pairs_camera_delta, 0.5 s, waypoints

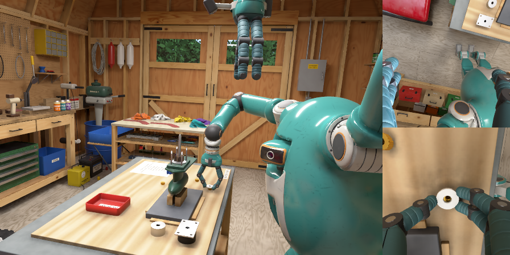R 80 251 1210, -6 98 20, 97 10 -22, 24, tips 0 -21 145, 12 21 147, -12 20 146. L 100 -107 532, -5 98 17, 4 -17 98, 126, tips 0 75 145, 12 -74 147, -12 -74 147. Base. Camera 485, 5 -98 -17

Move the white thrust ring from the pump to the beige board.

R: position x=+0 y=+1 z=+0 grip=+2 thumb thumb_x=+0 thumb_y=-2 thumb_z=+0 index index_x=+0 index_y=+2 index_z=+0 middle middle_x=+0 middle_y=+2 middle_z=+0 | L: position x=+0 y=+0 z=+0 | base forward=+0 left=+0 turn_left=+0.0
